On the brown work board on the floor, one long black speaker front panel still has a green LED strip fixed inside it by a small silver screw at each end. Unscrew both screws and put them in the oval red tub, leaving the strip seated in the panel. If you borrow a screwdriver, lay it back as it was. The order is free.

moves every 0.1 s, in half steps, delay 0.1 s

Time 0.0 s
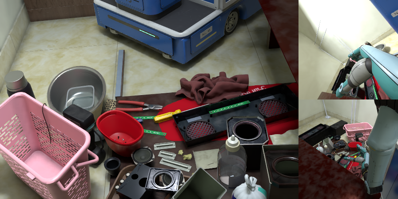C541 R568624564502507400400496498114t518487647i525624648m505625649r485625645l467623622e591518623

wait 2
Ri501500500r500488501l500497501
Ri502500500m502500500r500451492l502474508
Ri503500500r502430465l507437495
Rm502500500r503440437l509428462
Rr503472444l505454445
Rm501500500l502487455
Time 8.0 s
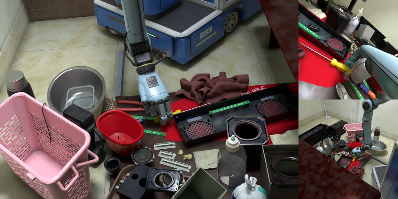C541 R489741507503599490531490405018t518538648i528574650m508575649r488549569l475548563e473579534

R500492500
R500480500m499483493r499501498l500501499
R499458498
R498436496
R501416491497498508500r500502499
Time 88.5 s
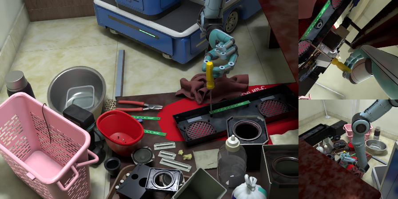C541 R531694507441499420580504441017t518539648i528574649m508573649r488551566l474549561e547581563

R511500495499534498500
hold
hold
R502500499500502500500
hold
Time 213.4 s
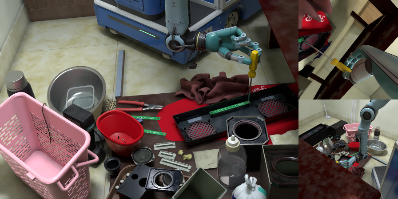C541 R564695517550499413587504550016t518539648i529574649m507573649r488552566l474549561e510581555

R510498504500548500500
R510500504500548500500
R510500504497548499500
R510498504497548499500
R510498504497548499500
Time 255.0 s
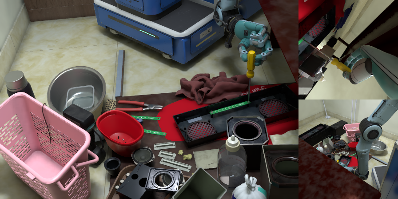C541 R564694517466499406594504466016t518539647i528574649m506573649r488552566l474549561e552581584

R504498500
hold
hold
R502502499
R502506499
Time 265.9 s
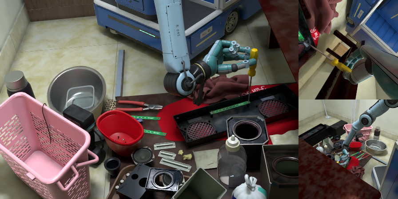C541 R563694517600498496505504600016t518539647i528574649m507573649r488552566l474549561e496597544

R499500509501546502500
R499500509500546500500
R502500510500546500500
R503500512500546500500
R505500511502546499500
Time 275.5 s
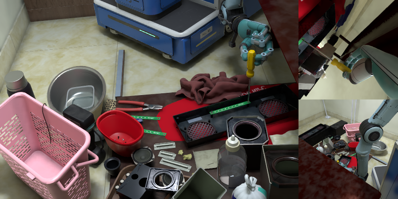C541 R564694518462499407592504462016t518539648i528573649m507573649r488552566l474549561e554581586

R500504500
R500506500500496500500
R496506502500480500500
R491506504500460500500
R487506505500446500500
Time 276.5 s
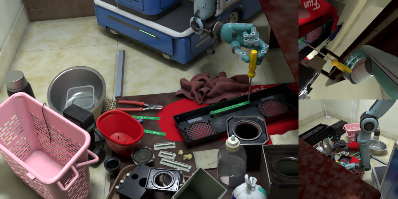C541 R565694517510499401599503510016t517539647i528573649m507573649r488552566l474549561e534581569

R483504501500436500500
R484504498501436502500
R485504495501436502500
R485504495501436502500
R487504495501436502500
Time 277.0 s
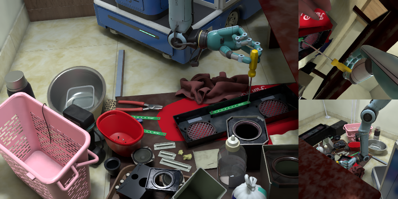C541 R564694518553498415585503553016t517539647i528573649m507573649r488552566l474549561e509581555

R486504493501436502500
R488504492501436502500
R489504489501438502500
R491504489501438502500
R493504488501438502500
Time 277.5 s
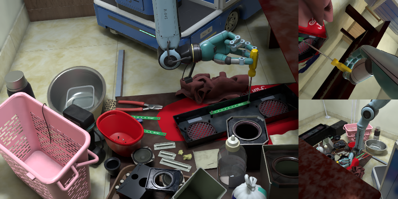C541 R563694518585498447553504585016t517539647i528573649m507573649r488552566l474549561e495584548

R494504490501438502500
R495504489501438502500
R495504489501438502500
R497504488501440502500
R498502494499460503500
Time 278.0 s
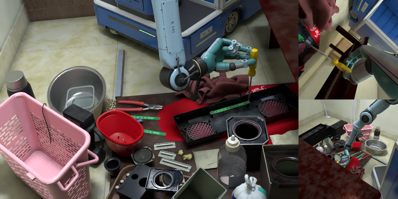C541 R563694517600498490510503599016t517539647i528573649m507573649r488552566l474549561e494594544

R499500498
hold
R501500502500500500500
hold
hold
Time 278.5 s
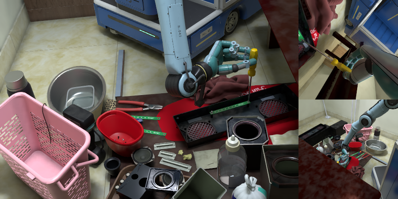C541 R562694517600499503498504600016t518539647i528573649m507573649r488552566l474549561e496599545

hold
hold
R498500501500504500500
R500500504500520500500
R501500508500534500500
R502500510500542500500
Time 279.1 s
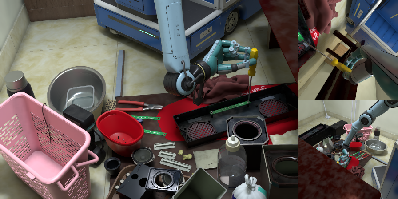C541 R563694517600498496504504600016t518539647i528573649m507573649r488552566l474549561e496597544

R499500509500546500500
R499500509500546500500
R502500510501546502500
R502500510501546502500
R504500509500546500500
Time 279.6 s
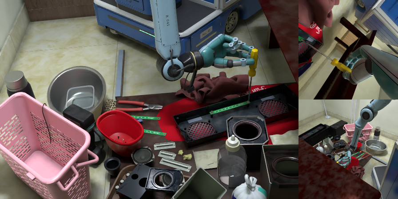C541 R563694517593499462538503593016t518539648i528573649m507573649r488552566l474549561e494587545

R504500509500548500500
R504500509500548500500
R504500509500548500500
R506500508500546500500
R508500508500546500500
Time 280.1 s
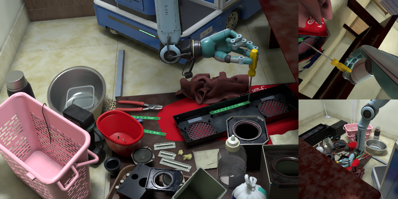C541 R563694518574499432568503574016t518539648i528573649m507573649r488552566l474549561e497582549

R507500506500548500500
R507500506500548500500
R508500508498548501500
R509500507498548501500
R509500505498548501500
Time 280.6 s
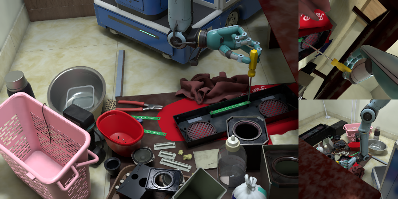C541 R564694518546499411589503546016t518539648i528573649m507573649r488552566l474549561e508580555

R509498505499548498500
R509500505499548498500
R510500504499548498500
R510500502498548501500
R512498502498550501500
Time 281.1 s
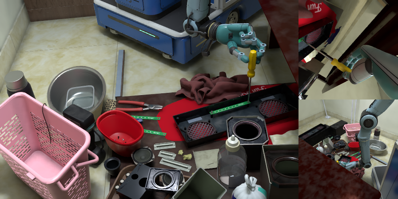C541 R564694518513499401599503513016t518539648i528573649m507573649r488552566l474549561e527581565

R512498502500550500500
R512500502500550500500
R511500500500548500500
R513500499499548498500
R513498499499542498500
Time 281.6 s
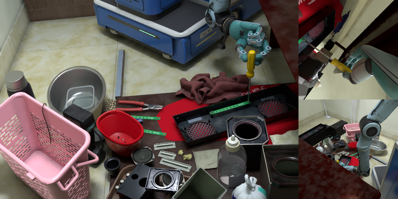C541 R564694517477499403597504477016t518539648i528573649m507573649r488552566l474549561e546580579

R510500502500528500500
R507498501500514500500
hold
hold
hold
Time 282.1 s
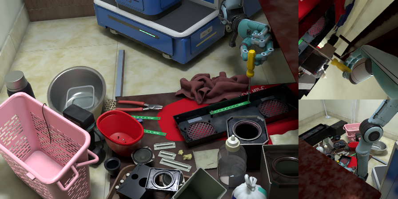C541 R565694518462499407592504462016t518539648i528573649m507573649r488552566l474549561e554580586

R500504500
R500508500500498500500
R496508502500480500500
R490506502500460500500
R484506504500446500500
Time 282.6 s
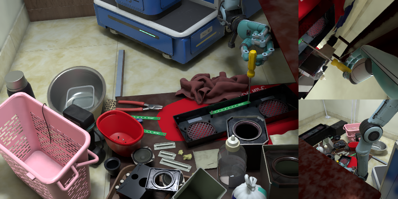C541 R565694517468499405595503468016t517539648i528573649m507573649r488552566l474549561e553581585

R484506504500440500500
R484506504500438500500
R484506504502438499500
R484506503502438499500
R484504503503438501500
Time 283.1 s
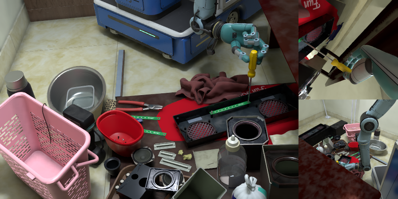C541 R565694517510498401599503510016t517539647i528573649m507573649r488552566l474549561e533581569

R483504501501436502500
R485504500500436500500
R486506497500436500500
R485504495500436500500
R486504493501436502500
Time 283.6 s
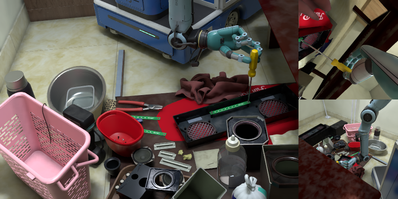C541 R564694518553498415585503553016t517539647i528573649m507573649r488552566l474549561e509582555

R486504493501436502500
R488504492501436502500
R489504489501438502500
R491504489501438502500
R494504490501438502500
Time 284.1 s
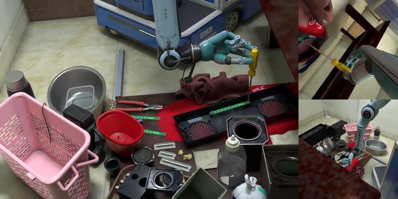C541 R563694518585498447553503585016t517539647i528573649m507573649r488552566l474549561e495584548

R494504490501436502500
R495504489501438502500
R495504489501438502500
R497504488499442503500
R498502494499460503500
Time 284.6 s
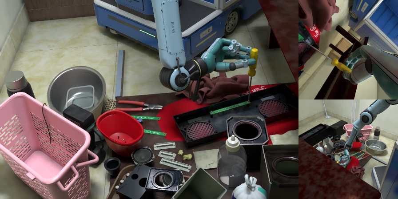C541 R563694517600498491510503599016t517539647i528573649m507573649r488552566l474549561e494594544

R499500498
R499500503
R499500503500500500500
Rt506531488i496481493m500485493
hold
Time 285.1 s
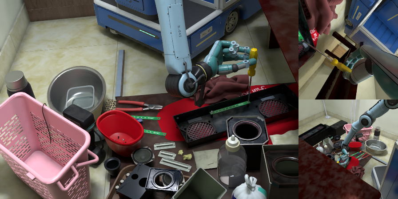C541 R562694517600499503497504600016t518539647i528573649m507573649r488552566l474549561e496599545

hold
Ri498482493m500486493
R500500500500506500500
R502500504500520500500
R501500508500534500500
R502500510501542502500
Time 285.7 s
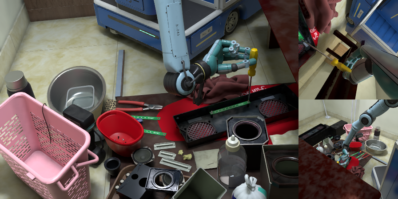C541 R563694517600498496504504600016t518539648i527573649m509573649r488552566l474549561e496597544

R500500511501546502500
R499500509500546500500
R500500511500546500500t505532487i497483494m498488494
R502500510500546500500
R504500509500548500500
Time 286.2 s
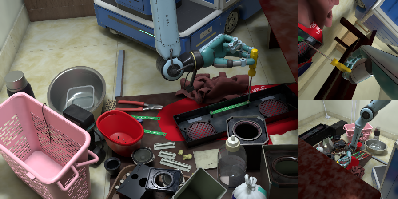C541 R563694517593499462538504593016t518538648i527573649m508573648r488552566l474549561e494587545

R506500508500548500500
R506498508500546500500
R506498508500546500500
R506500508500546500500
R505500507500548500500
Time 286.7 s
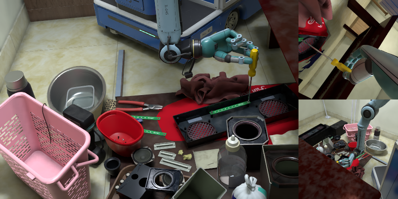C541 R563694518574499433567504574016t517539648i526573649m507573648r488552566l474549561e497582549

R507500506499548498500
R507500506499548498500
R509500507499548498500
R509500505500548500500
R509500505500548500500
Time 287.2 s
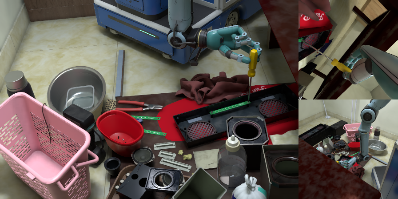C541 R564694518546499411589503546016t517539648i526573649m507573648r488552566l474549561e508580555

R509498505500548500500
R510500504497548499500
R510500502497548499500
R510500502497548499500
R510498502500548500500
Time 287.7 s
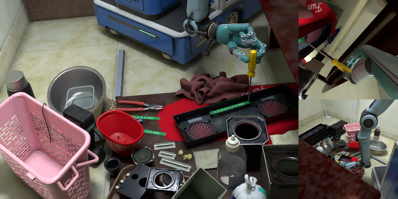C541 R564694518513499401599504513016t517539648i526573649m507573648r488552566l474549561e527580565

R512498502500550500500
R512500502500550500500
R513500501497550499500
R513498499497548499500
R511498500499542498500t505532487i499484494
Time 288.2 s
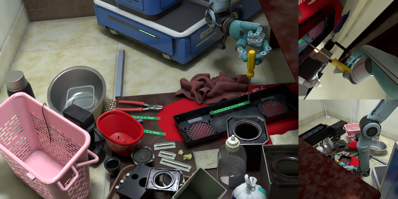C541 R564694517477499403597504477016t518539648i526573649m507573648r488552566l474549561e546580579

R509498501500528500500
R507498501
R504500500
hold
hold
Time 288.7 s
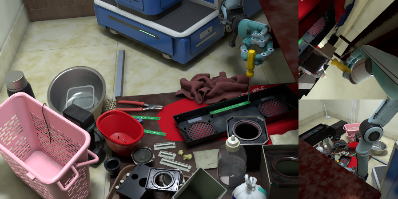C541 R564694518462499407592504462016t518539648i527573649m507573648r488552566l474549561e554581586

R500504500
R500508500500498500500
R496508500500480500500
R490506502500460500500
R484506504500446500500
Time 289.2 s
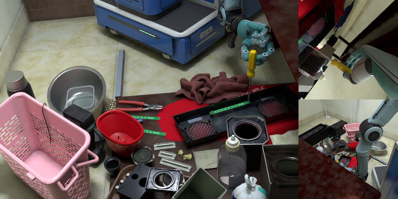C541 R565694517468498405595503468016t517539648i527573649m507573648r488552566l474549561e553581585

R485506506502440499500
R484506504502438499500
R484506504500438500500
R484506503500438500500
R484506503500436500500
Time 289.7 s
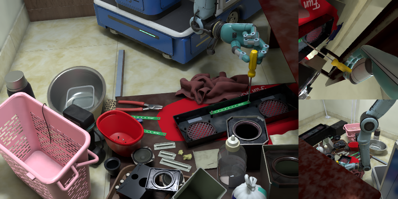C541 R565694518510498401599503510016t516540647i527574649m507574649r488552566l474549561e534581569

R483506501501436502500
R484506498501436502500
R486504497501436502500
R485504495503436501500
R485504495501436502500
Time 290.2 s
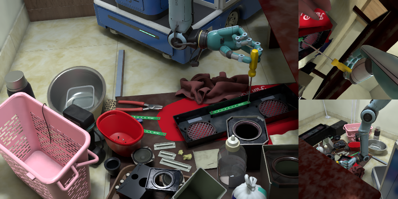C541 R564694518553498415585503553016t516540647i527574649m507574649r488552566l474549561e509581555

R486506493501436502500
R487506490501438502500
R489504489501438502500
R490506491501438502500
R494504490501436502500
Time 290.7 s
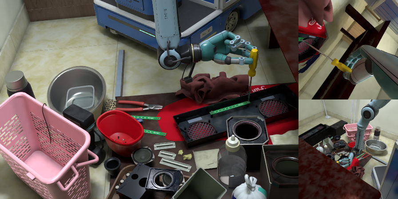C541 R563694518585498447553503585016t517540647i527574649m507574649r488552566l474549561e495584548

R494506490501436502500
R495504489501438502500
R495506489499438503500
R497504488499442503500
R497502493499460503500
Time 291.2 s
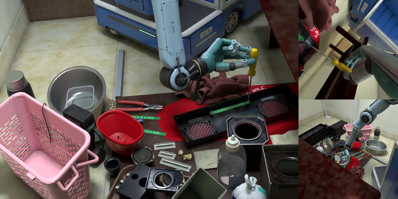C541 R562694517600498491509504600016t517540647i527574649m507574649r488552566l474549561e494594544

R499500498501482502500
R499500503500496500500
hold
hold
hold
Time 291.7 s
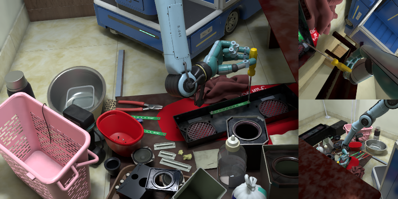C541 R562694517600499502498504600016t517540647i527574649m507574649r488552566l474549561e496599545

hold
hold
hold
hold
Rt507531488i498482494m499485494
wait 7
R501502502
R502500504500512500500
R500500506500528500500
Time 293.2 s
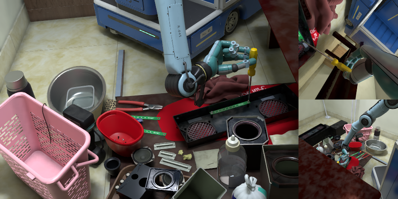C541 R562694517600499502498504600016t517540647i528574649m507574649r488552566l474549561e496599545

R499500509500540500500
R500500511501544502500
R500500511501546502500
R502500510500546500500
R502500510500546500500
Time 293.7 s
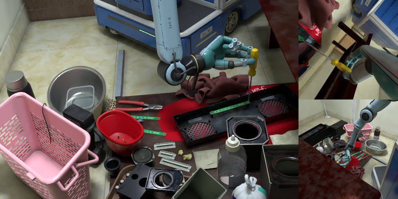C541 R563694517596499472528504596016t518539648i528574649m507574649r488552566l474549561e494589544

R504500509500546500500
R505500511500546500500
R505500511500546500500
R504500509502548499500
R505500507502548499500
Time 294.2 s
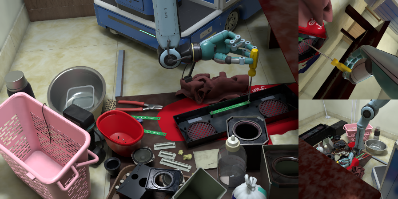C541 R563694518581499441559504581016t518539648i528574649m507573649r488552566l474549561e495583547

R506500508500548500500
R506500508500546500500
R508500508500546500500
R509500505499548498500
R509500505499548498500
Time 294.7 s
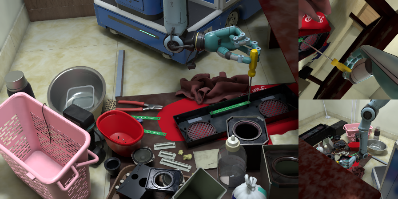C541 R563694518555499417583503555016t518539648i528574649m507573649r488552566l474549561e504580553

R509498505500548500500
R509500505498548501500
R509500505498548501500
R510500504497548499500
R510498504499548498500
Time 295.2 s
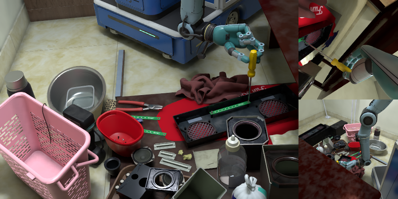C541 R564694518523499403597504523016t518539648i528574649m507573649r488552566l474549561e521580562

R510498504499550498500
R512500502500550500500
R513500501500550500500
R513498499500548500500
R512498502499548498500t505532487m500487495
